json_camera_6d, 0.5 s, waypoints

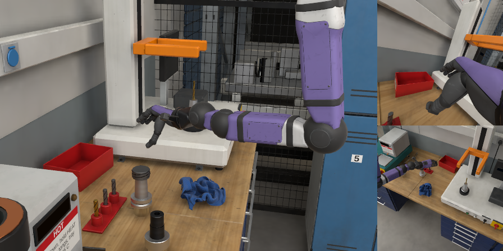R -135 19 1285, -61 65 45, -32 -73 61, 85, tips 15 -3 122, 21 98 121, 4 98 123, -12 98 120, -28 97 101. Base. Camera 662, 2 -94 -33
{"arm": {"position": [-0.135, 0.019, 1.285], "rotation": [-0.720, -0.228, -0.655, -0.321, -0.727, 0.607], "gripper": 0.085, "thumb": [0.015, -0.003, 0.122], "index": [0.021, 0.098, 0.121], "middle": [0.004, 0.098, 0.123], "ring": [-0.012, 0.098, 0.120], "little": [-0.028, 0.097, 0.101]}, "base": [0.000, 0.000, 0.000]}

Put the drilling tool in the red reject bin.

{"arm": {"position": [-0.095, -0.015, 1.312], "rotation": [-0.620, 0.348, -0.703, -0.668, -0.704, 0.240], "gripper": 0.086, "thumb": [0.015, -0.003, 0.122], "index": [0.021, 0.097, 0.121], "middle": [0.004, 0.098, 0.123], "ring": [-0.012, 0.098, 0.120], "little": [-0.028, 0.097, 0.101]}, "base": [0.000, 0.000, 0.000]}
